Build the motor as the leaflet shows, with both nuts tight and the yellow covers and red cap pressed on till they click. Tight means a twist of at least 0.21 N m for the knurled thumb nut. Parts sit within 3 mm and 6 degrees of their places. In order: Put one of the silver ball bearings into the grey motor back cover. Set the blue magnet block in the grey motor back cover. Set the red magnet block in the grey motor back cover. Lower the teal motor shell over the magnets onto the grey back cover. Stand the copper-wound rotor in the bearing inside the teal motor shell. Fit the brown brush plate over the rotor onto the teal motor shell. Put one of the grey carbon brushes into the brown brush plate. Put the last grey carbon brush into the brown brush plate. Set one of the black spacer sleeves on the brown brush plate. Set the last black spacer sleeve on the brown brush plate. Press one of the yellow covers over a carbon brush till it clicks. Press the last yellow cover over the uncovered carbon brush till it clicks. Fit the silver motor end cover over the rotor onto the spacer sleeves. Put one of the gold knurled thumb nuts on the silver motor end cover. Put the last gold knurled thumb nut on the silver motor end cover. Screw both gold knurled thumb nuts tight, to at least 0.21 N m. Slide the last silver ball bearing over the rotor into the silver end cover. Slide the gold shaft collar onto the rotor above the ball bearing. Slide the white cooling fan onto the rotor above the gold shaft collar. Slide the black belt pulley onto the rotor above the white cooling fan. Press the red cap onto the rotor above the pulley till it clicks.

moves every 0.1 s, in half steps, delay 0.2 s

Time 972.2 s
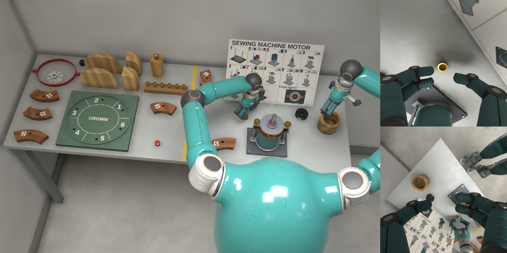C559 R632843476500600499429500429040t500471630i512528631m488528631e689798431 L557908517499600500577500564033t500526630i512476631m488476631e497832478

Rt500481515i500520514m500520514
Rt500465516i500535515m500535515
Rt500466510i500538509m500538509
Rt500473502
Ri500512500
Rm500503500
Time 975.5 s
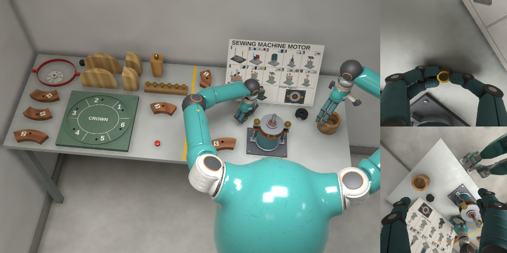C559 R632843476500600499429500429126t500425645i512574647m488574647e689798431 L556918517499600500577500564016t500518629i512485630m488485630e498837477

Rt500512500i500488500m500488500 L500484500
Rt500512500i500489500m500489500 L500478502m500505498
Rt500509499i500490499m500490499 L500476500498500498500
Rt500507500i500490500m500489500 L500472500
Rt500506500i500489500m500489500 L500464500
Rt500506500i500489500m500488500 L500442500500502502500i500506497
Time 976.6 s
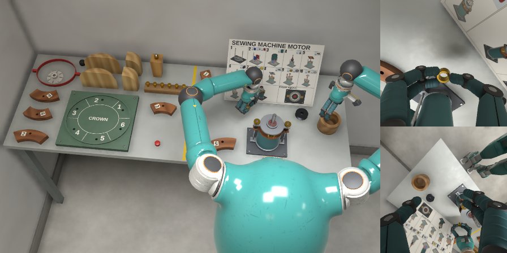C559 R632842476500600499429500429079t500449646i512545647m488545647e689798431 L557892515500600500579500562016t500518629i512485631m488486631e494822478

Rt500502500i500494500m500494500 L533408450498512502500
Rt500502500i500499500m500499500 L538416442498514502500e520448498
Rt500504500 L543422435500514502500
Rt500502500i500499500m500500499 L547428430500516502500
Rt500502500i500501500m500501500 L548440426498516502500
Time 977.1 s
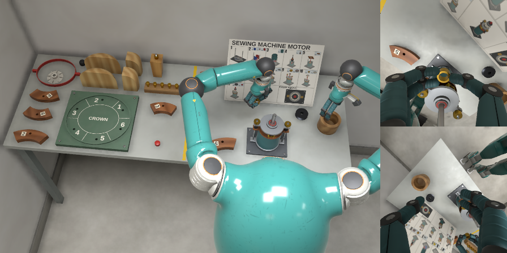C559 R632842476500600499429500429068t500455646i512540647m488540647e689798431 L566867502498600501585501553016t500518629i512485631m488486631e498808478

Rm500501500 L546448427498514502500
L538470442500510502500
L528490459500508500500
L514512478
L505524493
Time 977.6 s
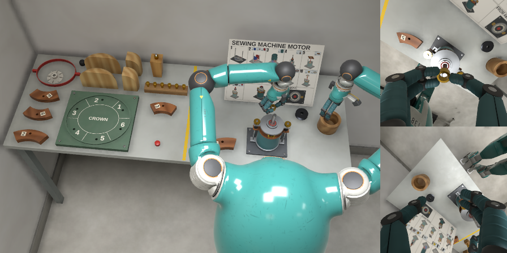C559 R632843476500600499429500429067t500457646i512541647m488541647e689798431 L578854484497600501591502542016t500518629i512485631m488486631e506802477

L500520500498500500500
hold
hold
hold
hold
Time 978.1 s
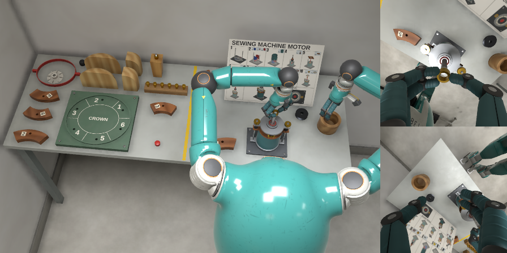C559 R632843476500600499430500429067t500457646i512541647m488541647e689798431 L579857483497600501591503541016t500518629i512485631m488486631e507804478

L500502500500500502500
L500504500503500506500
L500504502503498508500
L498506502
L498508500500500502500
L500510500
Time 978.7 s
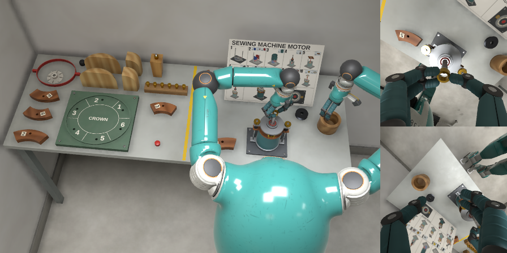C559 R632843476500600499429500429067t500457646i512541647m488541647e689798431 L579858483494600502591505541016t500518629i512485631m488486631e509803478

L502510500
L500510500t500495498i500507496
L500508500
L500508500
L500508500
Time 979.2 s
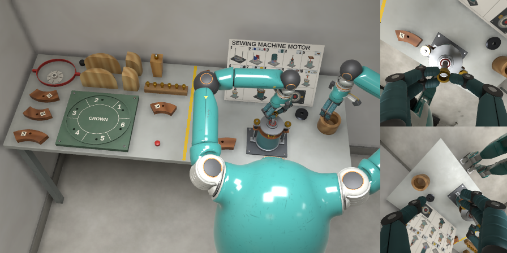C559 R632843476500600499429500429067t500457646i512541647m488541647e689798431 L579860483493600502591506541016t500518629i512485631m488486631e509804478

hold
hold
hold
hold
L500512498
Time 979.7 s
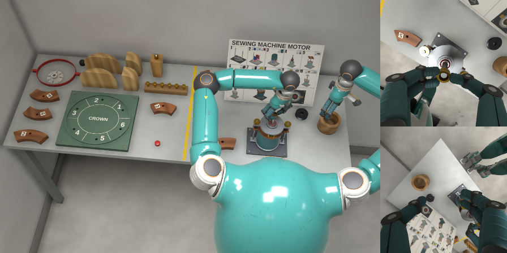C559 R632843476500600499430500429067t500457646i512541647m488541647e689798431 L579862483493600502591506541016t500518629i512486631m488486631e509805478

L500528498
L500542498
L500548500
L500546500
L500538500
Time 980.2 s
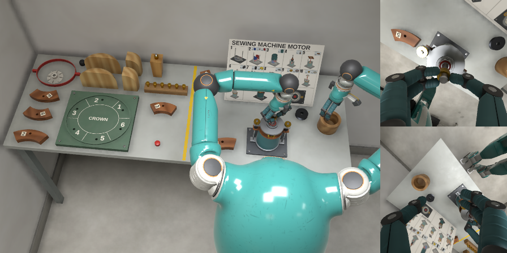C559 R632843476500600499429500429067t500457646i512541647m488541647e689798431 L579868483492600502591506541016t500518629i512486631m488486631e509810479

L500522498
hold
hold
hold
Lt500497499i500503498m500503498
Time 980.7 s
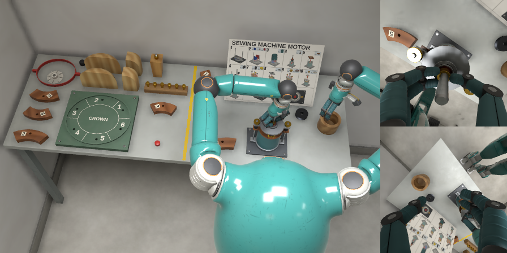C559 R632843476500600499429500429067t500457646i512541647m488541647e689798431 L579875483493600502591506541016t500518629i512486630m488486630e509813479

Lt500500501i500501500m500501500
Lt500502500i500498500m500498500
Lt500503500i500497500m500497500
L500502500t500504500i500496500m500495500
L500500500t500504500i500494500m500494500
L500488500t500502500
L500474500t500500499i500497500
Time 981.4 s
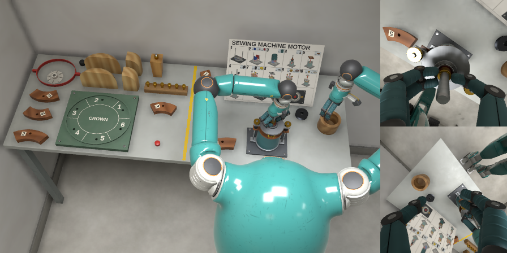C559 R632843476500600499429500429067t500457646i512541647m488541647e689798431 L578875483492600502591506541023t500522630i512482631m488482631e509813479

L500452500t500499500
L500438500t500502500i500497500m500496500
L494436501t500503500i500496500m500496500
L482446500t500503500m500496500
R500500500 L453460497
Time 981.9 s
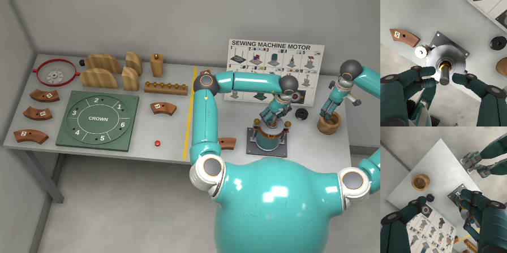C559 R632842476500600499429500429067t500457646i512541647m488541647e689798431 L578864483493600502591506541030t500524629i512477631m488477631e508806478

L425472494
L405484494e408486484
L395492493500500498500
L390498492
L390500492
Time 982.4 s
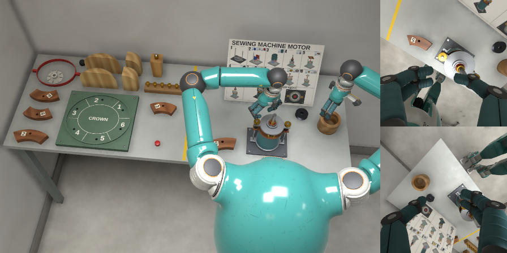C559 R632843476500600499429500429067t500457646i512541647m488541647e689798431 L561855482493600502591505541035t500526629i512475631m488474631e488802475

L392504492498500500500
L392506492
L393506494498502500500
L393506494e411494423
L392510492e416490415
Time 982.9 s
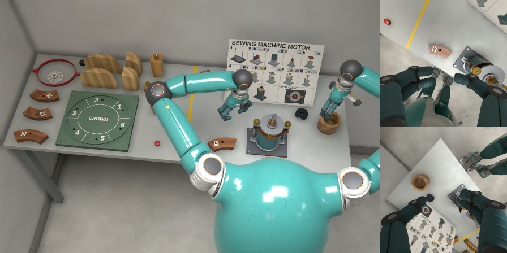C559 R632842476500600499430500429067t500457646i512541647m488541647e689798431 L534856480495600502591504541035t500526629i512475631m488474631e464803464

L392510492500500498500
L393512494
L393508494
L393512494
L393512494500502500500
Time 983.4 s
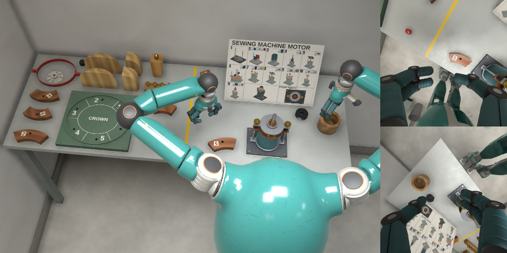C559 R632842476500600499429500429067t500457646i512541647m488541647e689798431 L501859477496600501591503540035t500526629i512475631m488474631e439800434

L393512494
L392512492500500498500
L395514493
L395514493
L393514494498502500500
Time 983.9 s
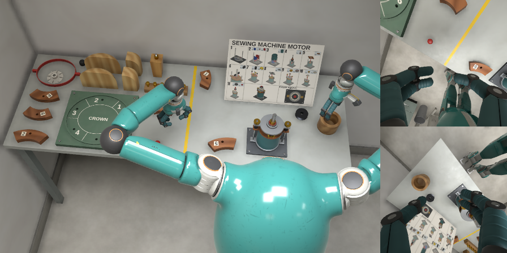C559 R632842476500600499429500429067t500457646i512541647m488541647e689798431 L471862475497600501592502540035t500526629i512475631m488474631e433796411

L393512494e497494458
L393514494
L391514494
L392516492500502500500
L395514493
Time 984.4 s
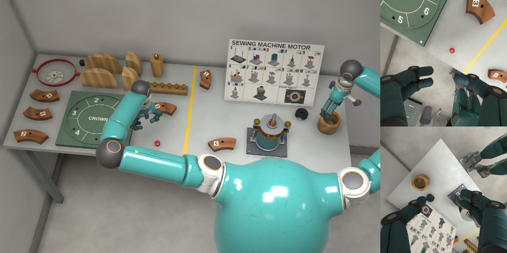C559 R632842476500600499429500429067t500457646i512541647m488541647e689798431 L445865473498600500592502539035t500526629i512475631m488474631e433794401

L395516493500500500500
L395516493500500500500
L393516494
L393514494500500500500
L405512494
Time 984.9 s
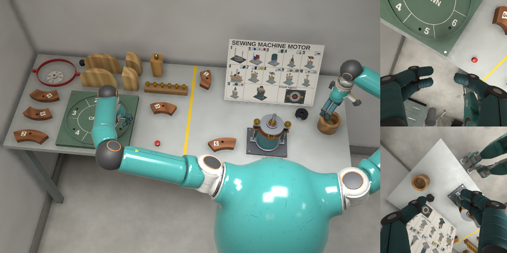C559 R632842476500600499429500429067t500457646i512541647m488541647e689798431 L413870471499600500592501539035t500526629i512475631m488474631e433794402

L423510494500502500500
L443508496
L462506498
L482504498
hold
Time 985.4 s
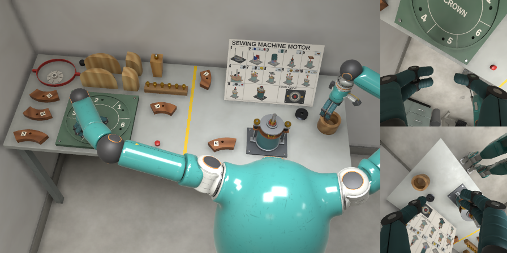C559 R632842476500600499429500429067t500457646i512541647m488541647e689798431 L392872470500600500593500538035t500526629i512475631m488474631e432798409

hold
L500498500
B500501499
B500504498
B499507497
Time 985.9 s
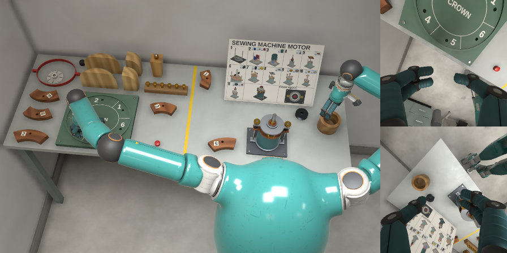C559 R632842476500600499429500429067t500457646i512541647m488541647e689798431 L390873469499600500593500538035t500526629i512475631m488474631e432798410

B499509495
B499511494
B499514493
B499517491
L498502500 B499519490
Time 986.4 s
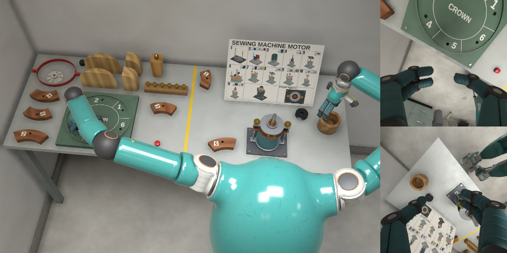C559 R628843474500600499428500430067t500457646i512541647m488541647e684798429 L386872473499600500593501536035t500526629i512475631m488474631e427798413

B499521489
B499523488
B498525486
B498527486
B498530485
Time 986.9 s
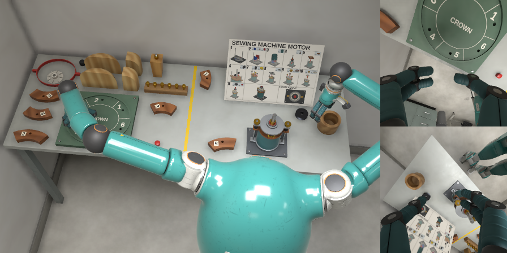C559 R620843473500600499425500434067t500457646i512541647m488541647e675798424 L379872482499600500595501532035t500526629i512475631m488474631e417798420

B498531484
B498533482
B498534482
B498535481
B498536481
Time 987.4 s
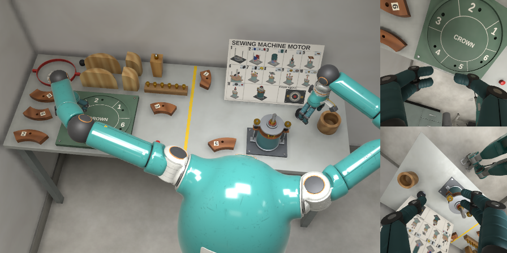C559 R609843470500600499421500439067t500457646i512541647m488541647e660798418 L368872495499600500597501526035t500526629i512475631m488474631e402798430

B498537480
B498538480
B498539479
B498539479
B498540479
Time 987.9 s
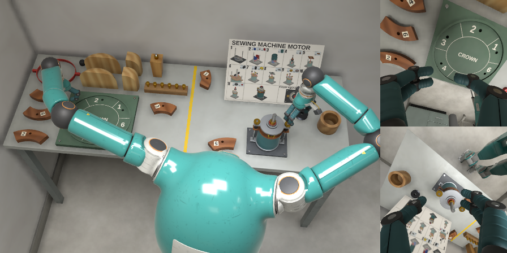C559 R595842468500600499417500445067t500457646i512541647m488541647e642798413 L357873511499600500598501518035t500526629i512475631m488474631e386798444

B497540479
B497540479
B498540479
B498539479
B498539480
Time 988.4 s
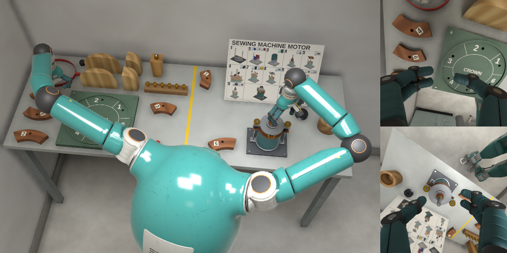C559 R580842467500600499412500452067t500457646i512541647m488541647e623798408 L346872529499600500599500510035t500526629i512475631m488474631e370798460

B498538481
B498537480
B498536481
B498535482
B498534482
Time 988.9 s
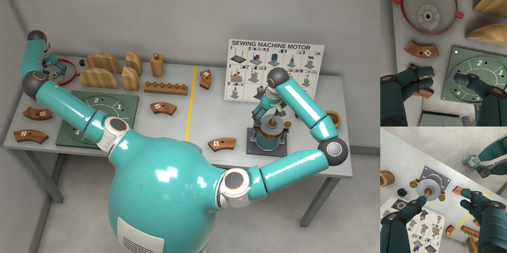C559 R566842468500600499409500459067t500457646i512541647m488541647e604798405 L338873547500600500600500503035t500526629i512475631m488474631e356798477

B498532483
B498530484
B498528485
B498526486
B498524487
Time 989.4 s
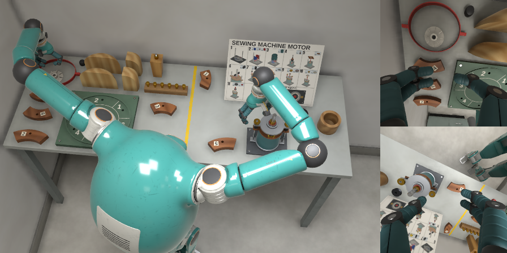C559 R554842469500600499407500464067t500457646i512541647m488541647e588798404 L331873562500600500600500496035t500526629i512475631m488474631e346798491

B499522488
B499521489
B499518491
B499515492
B499513493
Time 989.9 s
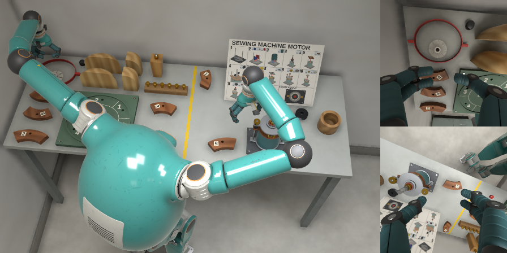C559 R546842470500600499405500469067t500457646i512541647m488541647e577798404 L328873573500600500600500492035t500526629i512475631m488474631e339798501

B499510494
B499508496
B500505498
B500503499
hold
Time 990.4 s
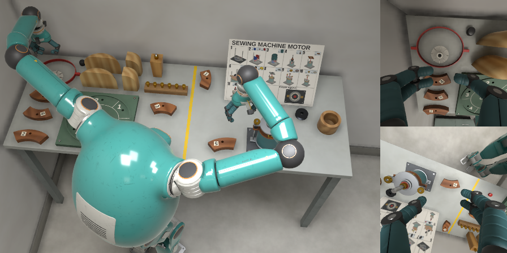C559 R543842470500600499405500470067t500457646i512541647m488541647e573798404 L326873578500600500600500490035t500526629i512475631m488474631e336798506

hold
hold
hold
L500504500
L497518499500504500500
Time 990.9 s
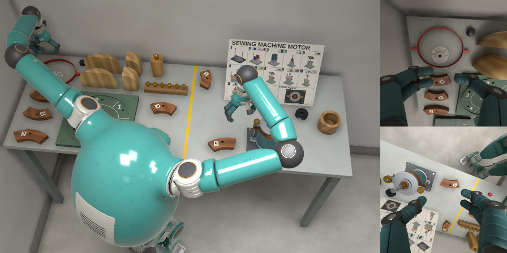C559 R543842470500600499404500470067t500457646i512541647m488541647e572798404 L326872578500600500599500490035t500526629i512475631m488474631e336798506

L493536497500508500500
L491560497500516500500
L488578496500522500500
L487588495500524500500
L487590495500522500500
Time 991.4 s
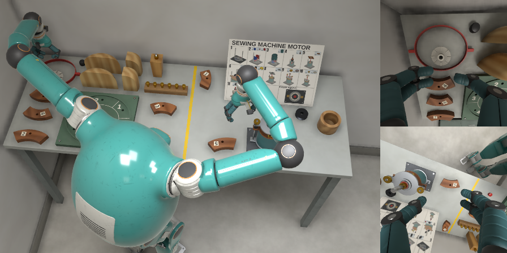C559 R543842470500600499404500470067t500457646i512541647m488541647e572798404 L324885578500600500598501479035t500526629i512475631m488474631e337801509

L491582497500518500500
L494570499500512500500
L497552499500506500500
L499532498
L501516497
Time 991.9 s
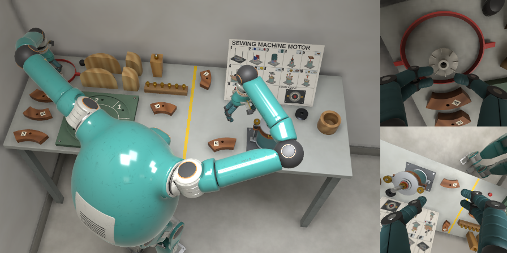C559 R543842470500600499404500470067t500457646i512541647m488541647e572798404 L322905577500600500594500465035t500526629i512475631m488474631e340809515

L500504500
hold
hold
hold
L502514503
L502530506500502500500
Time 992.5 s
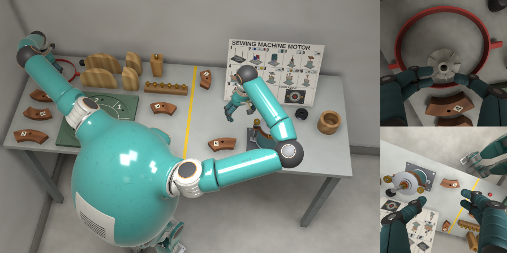C559 R543842470500600499404500470067t500457646i512541647m488541647e572798404 L322907577500600500594500465035t500526629i512475631m488474631e340810516

L501538504
L500534500
L500520500
L500506500
hold
